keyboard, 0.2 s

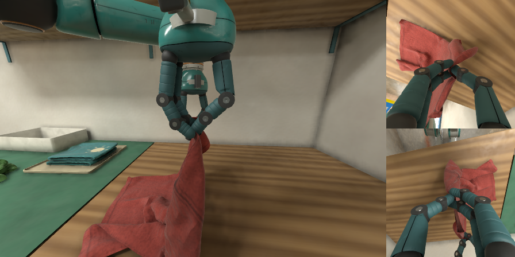R 4 43 176, 0 100 0, -98 0 22, 0, tips 0 -2 141, 12 6 145, -12 -1 142. L -2 82 377, 0 100 -1, 93 0 37, 0, tips 0 9 144, 12 -3 146, -12 -2 146. Base. Head 18 14. Camera 288, 0 25 97, 100 0 0

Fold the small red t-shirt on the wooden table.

R> d8 f9 s1 L> d5 f7 s1 q1
